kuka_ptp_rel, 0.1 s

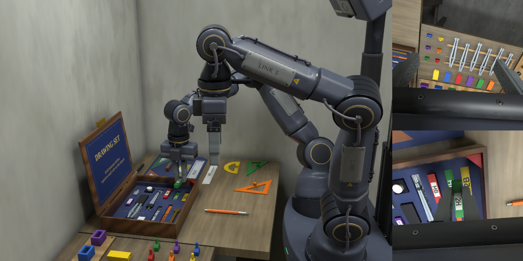R joints -5 36 20 83 -31 73 -42, 507 -108 73, 0 0 -100, -97 24 0, 13. L joints -4 5 4 62 -22 114 -1, 375 322 345, 0 0 -100, 0 100 0, 110. Torso joints 333. Base. Camera 340 1212 695, 8 -94 -33, -100 -8 -3

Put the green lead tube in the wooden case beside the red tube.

R: PTP_REL {A1 1.07, A2 0.92, A3 0.86, A4 0.33, A5 -0.99, A6 -1.02, A7 -0.01}
R: GRIP(8.1)
